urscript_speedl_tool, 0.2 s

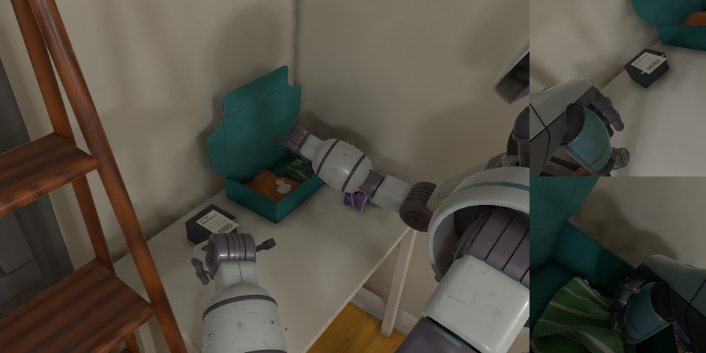R 167 962 1381, 7 99 10, 62 -12 78, 0, tips 23 52 151, 30 70 154, 6 68 153. L -135 856 745, -2 100 4, 61 5 -79, 29, tips 21 -33 153, 30 -83 154, 6 -83 154. Base. Camera 999, -1 58 81, 100 1 0

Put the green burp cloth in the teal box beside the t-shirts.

speedl(in_tool([-0.028, 0.004, 0.005, 0.00, 0.00, 0.00]), a=5) # right
rq_move(255) # right
set_thumb([0.000, 0.000, 0.000]) # right
set_index([0.000, 0.000, 0.000]) # right
set_middle([0.000, 0.000, 0.000]) # right
speedl(in_tool([0.000, 0.000, 0.000, 0.00, 0.00, 0.00]), a=5) # left
rq_move(192) # left
set_thumb([0.000, 0.000, 0.000]) # left
set_index([0.000, 0.000, 0.000]) # left
set_middle([0.000, 0.000, 0.000]) # left
set_base([0.000, 0.000, 0.00])
